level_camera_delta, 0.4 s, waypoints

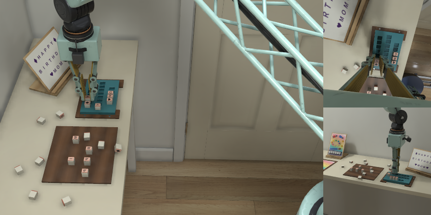R -236 981 1070, 0 100 0, 100 0 -2, 17. Base. Camera 1035, 1 70 71, 100 -1 0

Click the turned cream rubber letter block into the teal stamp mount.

R500502500500500500492 B500500500
